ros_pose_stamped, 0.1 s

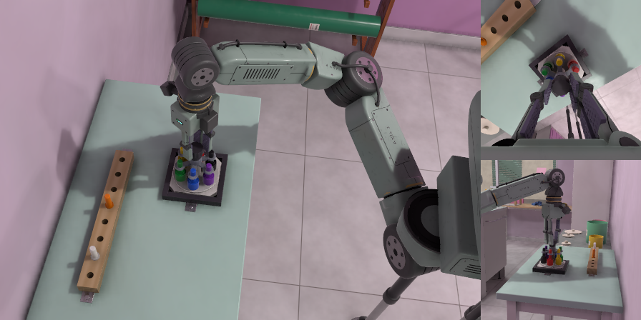R 706 -122 126, 0 0 -100, -52 -85 0, 32. Base. Camera 558 535 1054, 4 -57 -82, -98 -17 7
pose: {position: {x: 0.7062, y: -0.1223, z: 0.1259}, orientation: {x: 0.962, y: -0.272, z: 0.000, w: 0.000}}
gripper: {position: 0.0317}
base: {forward: 0.0000, left: 0.0000, turn_left: 0.000}

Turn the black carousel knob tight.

pose: {position: {x: 0.7062, y: -0.1223, z: 0.1259}, orientation: {x: 0.962, y: -0.272, z: 0.001, w: 0.000}}
gripper: {position: 0.0220}
base: {forward: -0.0001, left: -0.0001, turn_left: 0.000}
